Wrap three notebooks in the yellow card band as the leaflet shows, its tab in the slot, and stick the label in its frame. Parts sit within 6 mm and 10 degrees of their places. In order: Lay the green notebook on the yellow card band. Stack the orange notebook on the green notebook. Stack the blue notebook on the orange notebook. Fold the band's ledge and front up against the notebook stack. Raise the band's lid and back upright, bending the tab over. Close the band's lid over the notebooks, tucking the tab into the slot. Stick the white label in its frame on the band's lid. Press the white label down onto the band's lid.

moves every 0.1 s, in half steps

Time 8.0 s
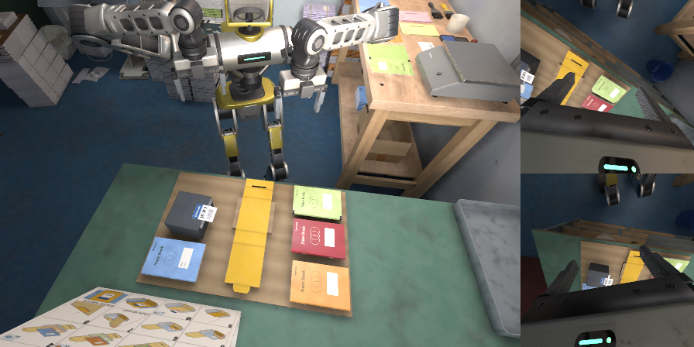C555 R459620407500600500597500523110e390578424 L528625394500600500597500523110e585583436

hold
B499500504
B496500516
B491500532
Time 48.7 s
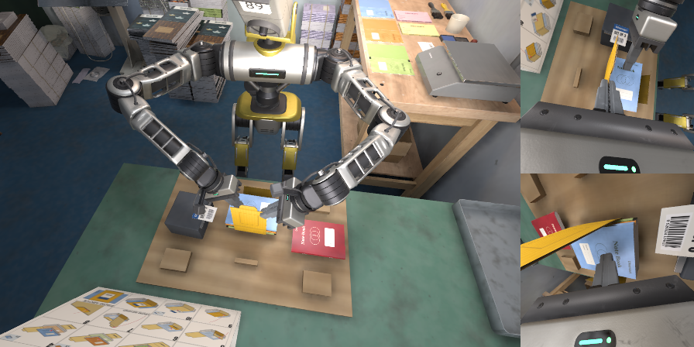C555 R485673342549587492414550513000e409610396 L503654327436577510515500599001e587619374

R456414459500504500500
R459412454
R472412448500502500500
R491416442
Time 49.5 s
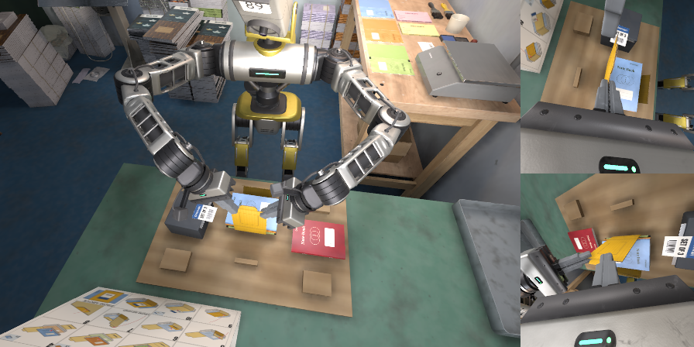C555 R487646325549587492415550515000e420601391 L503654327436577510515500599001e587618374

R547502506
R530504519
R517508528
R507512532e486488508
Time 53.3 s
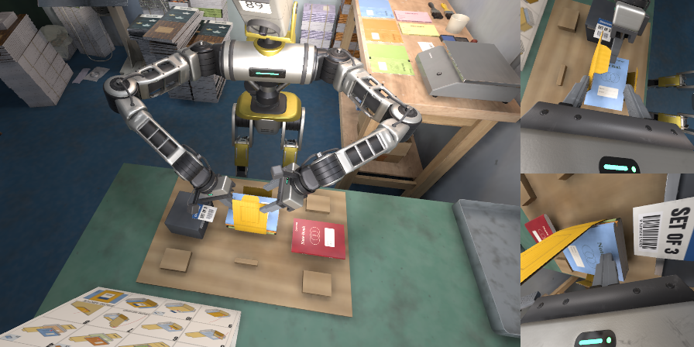C555 R482680345550586491415550515000e405613399 L504656342437577510516501599063e596619378

L498524577500500500527
L498530570497500501500
L497532558492500502510
L498532540482500504500e529500518
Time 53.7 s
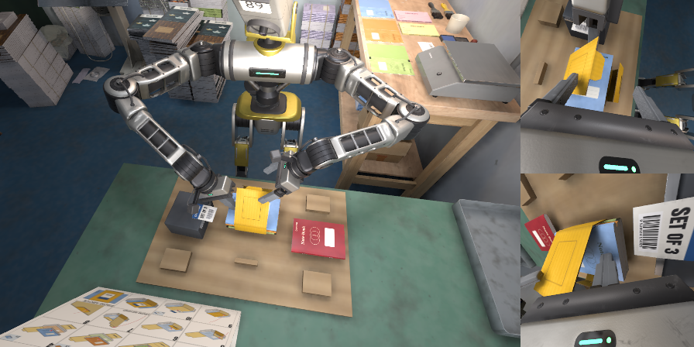C555 R482680345550586491415550514000e405613399 L504662356436576505515506599100e604621382

Re505496496 L499532522470500504500e525500516
L499530513466502504500
L499530511465502505500
L500530509463500504500
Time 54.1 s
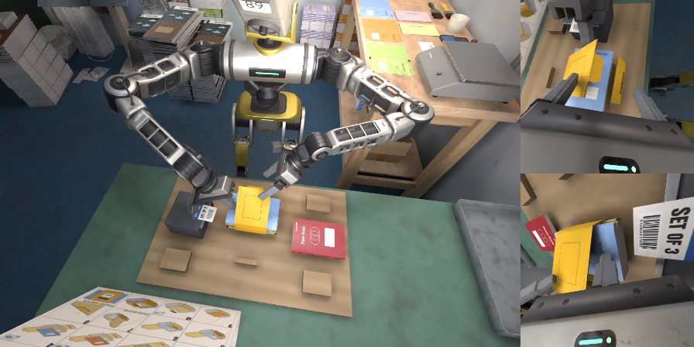C555 R482680345550586491415551514000e405612399 L504668358433574489515528595100e609622386

L498526508462500506500
L497524505462500506500
L499524502462500506503
L498520499463500504500
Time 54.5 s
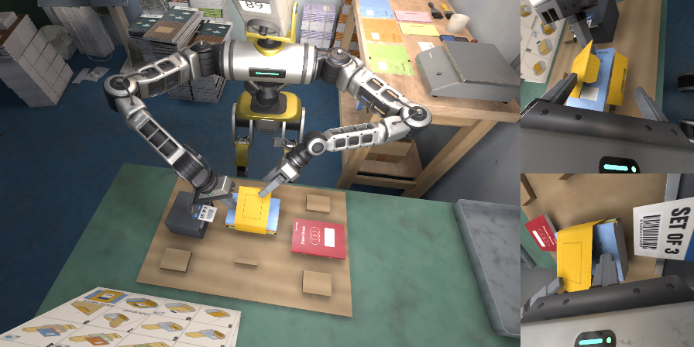C555 R482680345550586491415551514000e405612399 L503674360430563467513557581103e612629389

L497516494463500504488
L496510486465500505500
L498508483472500505471
R500504500 L499504486485500503500
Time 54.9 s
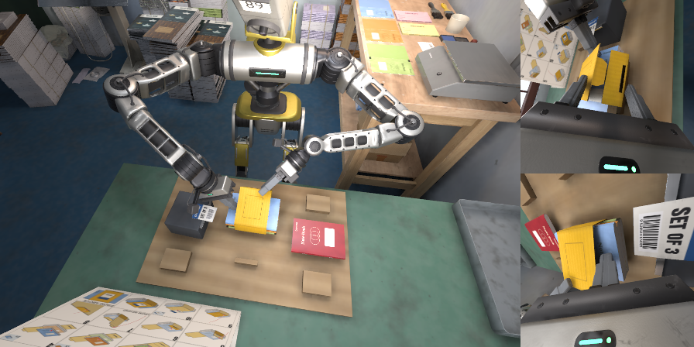C555 R482680345550586491415551514000e405612399 L503676358428552455511573567069e613638393

R499498497 L500504488496500500494
R495486484 L499504490503500499500
R492476466 L498504495505500498497
R491480442500498500500 L499502497508500498500
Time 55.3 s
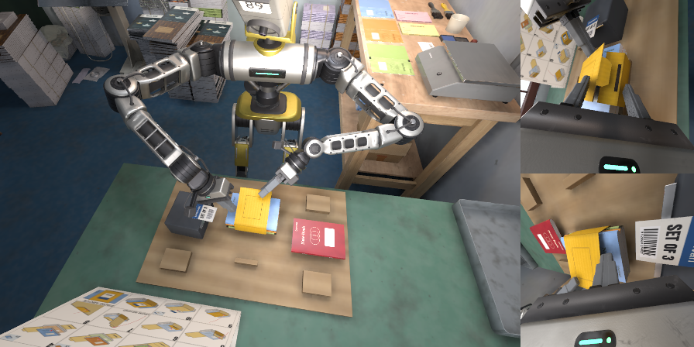C555 R480677341549587491415550515000e406612398 L502676356428553455511573568061e613638393

R494494425 L499502497
R508508424 L499502497504500500497
R526516434 L501502498503500499490
R546518455
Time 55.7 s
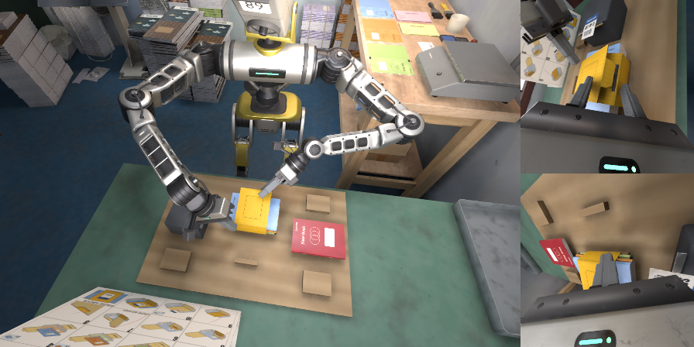C555 R483678326549587492415550514000e416616390 L502677356428555457512571570051e613637392

R559516473 L500500500500500500509
R562512487
R558510496
R543506506
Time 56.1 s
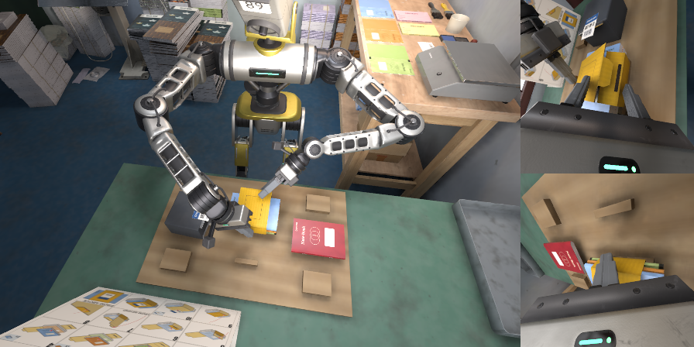C555 R496681323549587492414550514000e427618385 L502677356428554457511571570060e613637392

R528502511
R515500511
R507500508
R502500505
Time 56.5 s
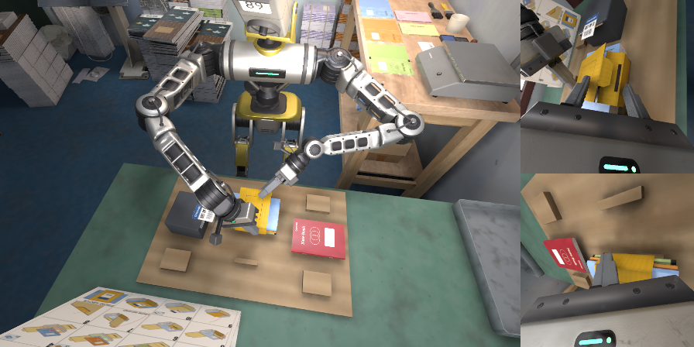C555 R498681325549587492414550514000e428617385 L502677356428554457511571570060e613637392

hold
hold
hold
L500502496507500499500
L499504493515500497500e493472484
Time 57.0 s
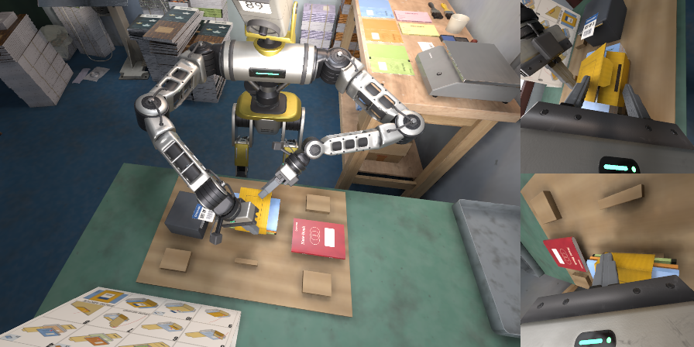C555 R499681326549587492415550514000e428617385 L502677356428555458512569571060e612636391

L498506492525500496500
L498506492531500494500
L498506492531500494500
L498504492527500497500
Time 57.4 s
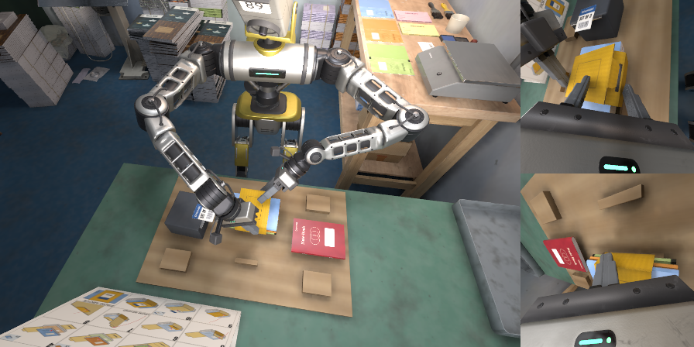C555 R498681326549587492415550514000e428617385 L502678355430564469514555582060e609628387

L498504495523500497500
L500504496520500497500e486476488
L500504496515500497500
L500504496513500498500
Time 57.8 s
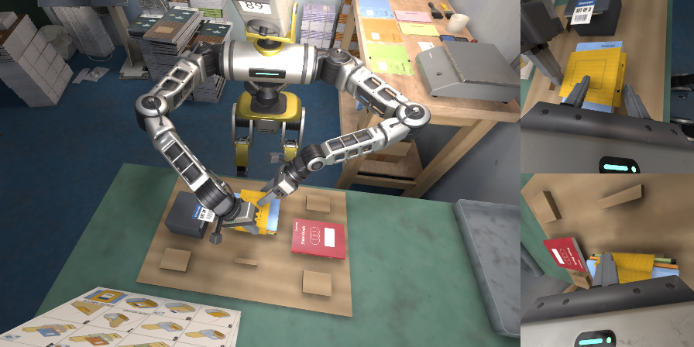C555 R498681326549587492415550514000e428617385 L502678353431570480515541590060e607623384

L500502496510500499500
L500502496
L498502495503500499500
L498502495505500498500
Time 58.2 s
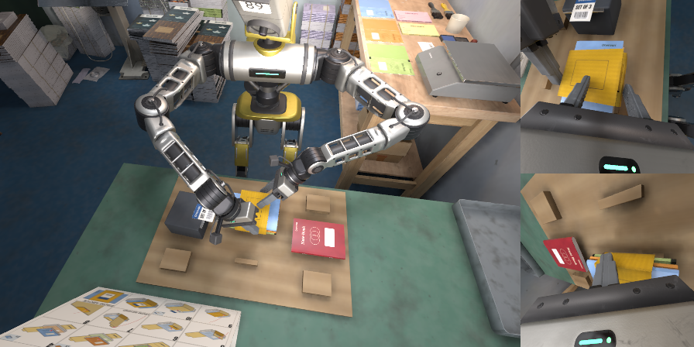C555 R498681326549587492415550514000e428617385 L502679353432572484515535592060e606623384

L499502497507500499500
L499502497507500499500
L499504497510500499500
L499504497511500497500
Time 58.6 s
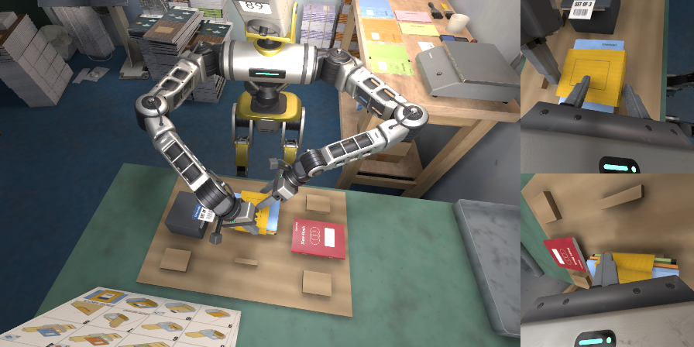C555 R498681325549587492415550514000e428617385 L502679352433573489516529594060e605623383

L499504497513498498500
L501506498511498497500
L500508500508500498500
hold
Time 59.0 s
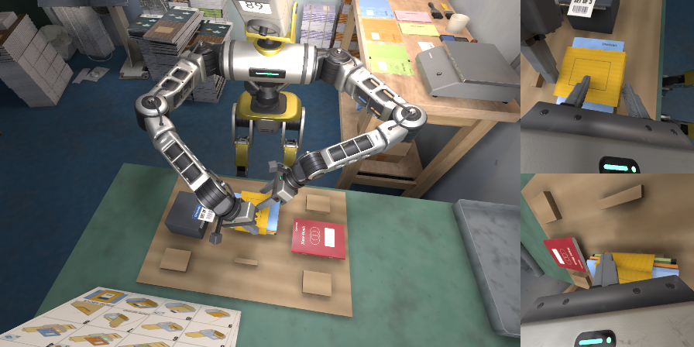C555 R498681326549587492415550514000e428617385 L502679352434575494516522596060e604623382

hold
R499500497 L500504500
R497498494 L500500504
R494490490 L499488511
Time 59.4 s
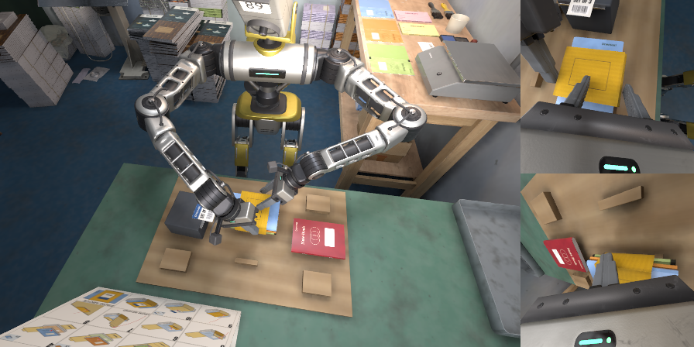C555 R498681325549587492415550514000e428618385 L502679352434575494516522596060e604623382

R491480488 L497476517
R480468486 L492468514497504501500
R471464486499500497500 L488468509493512501500
R460468485498500495500 L481474496487520502500
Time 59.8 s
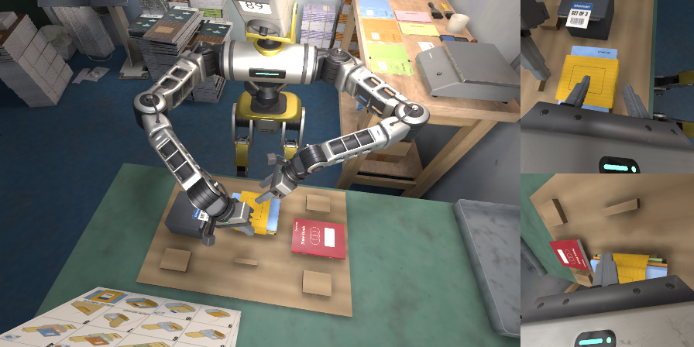C555 R495676323549587492415550514000e427616386 L501674355434575495518523596060e604621382

R452476482499500493500 L478482486483524502496
R446482481500500491500 L476488477478528502500
R445488480499500490500 L475490475477530503497
R444488478497500489500 L475490475477530503500
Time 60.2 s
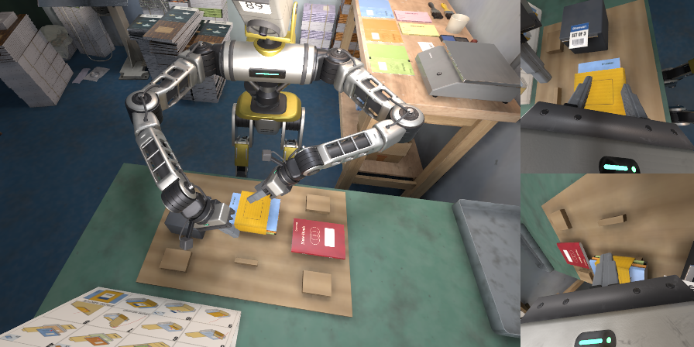C555 R483671319555583491418556514000e421617388 L495670351431573498537538585054e599622380

R446488479497500489500 L477492476477530503500
R447490480500502488500 L477492476477530503500
R451490481499502490500 L477490476478530502495
R462492486499500493500 L474490476477530501500
